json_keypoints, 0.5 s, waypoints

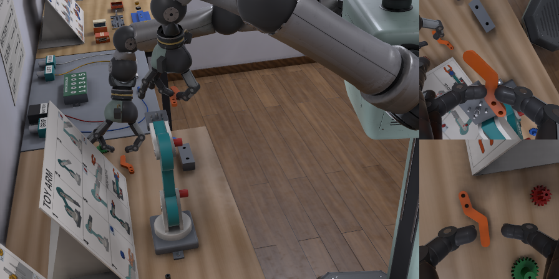R 726 -124 42, 10 41 -90, 99 8 15, 27, tips 0 -23 129, 23 99 132, 0 21 131, -23 103 129. L 550 -4 269, 3 -14 -99, -89 45 -9, 8, tips 0 15 130, 23 -78 145, 0 -10 130, -23 -78 145. Base. Camera 442 1162 876, 2 -85 -53, -100 0 -4
{"right": {"points": [714.1, -173.1, 150.2, 703.4, -125.3, 38.1, 749.4, -121.7, 45.0], "thumb": [0.0, -23.1, 129.0], "index": [23.0, 99.4, 132.0], "middle": [0.0, 21.3, 130.8], "ring": [-23.0, 102.6, 129.0]}, "left": {"points": [545.8, 12.7, 387.6, 537.4, 1.9, 267.6, 562.1, -10.7, 270.2], "thumb": [0.0, 15.4, 129.5], "index": [23.0, -77.8, 145.2], "middle": [0.0, -10.1, 130.5], "ring": [-23.0, -78.1, 145.4]}, "base": [0.0, 0.0, 0.000]}

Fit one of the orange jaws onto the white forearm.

{"right": {"points": [714.3, -169.3, 146.6, 704.3, -122.8, 33.9, 750.7, -119.3, 41.0], "thumb": [0.0, -23.4, 129.1], "index": [23.0, 104.0, 127.5], "middle": [0.0, 21.6, 131.1], "ring": [-23.0, 103.2, 128.2]}, "left": {"points": [545.1, 11.5, 387.9, 540.1, -1.0, 268.2, 557.8, -10.0, 270.1], "thumb": [0.0, -2.0, 117.8], "index": [23.0, -77.7, 145.3], "middle": [0.0, 15.3, 111.3], "ring": [-23.0, -78.0, 145.4]}}
